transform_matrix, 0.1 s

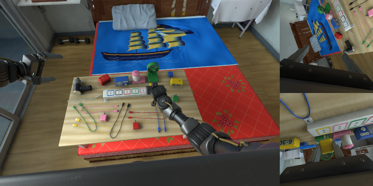R 658 -143 854, 73 0 -68, -1 100 0, 37. L 573 328 1172, 66 -43 -62, -35 55 -76, 110. Base. Head -5 57. Camera 120 -6 1613, 55 -5 -84, -9 -100 0
right matrix: -0.682 -0.007 0.732 0.658 -0.006 1.000 0.004 -0.143 -0.732 -0.002 -0.682 0.854; gripper: 0.037
left matrix: -0.670 -0.347 0.656 0.573 -0.711 0.553 -0.434 0.328 -0.212 -0.757 -0.618 1.172; gripper: 0.110
base: 0.000 0.000 0.000
head: -0.092 0.991

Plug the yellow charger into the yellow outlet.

right matrix: -0.682 -0.007 0.731 0.667 -0.006 1.000 0.004 -0.144 -0.731 -0.001 -0.682 0.842; gripper: 0.027
left matrix: -0.670 -0.347 0.656 0.573 -0.711 0.553 -0.434 0.328 -0.212 -0.758 -0.617 1.172
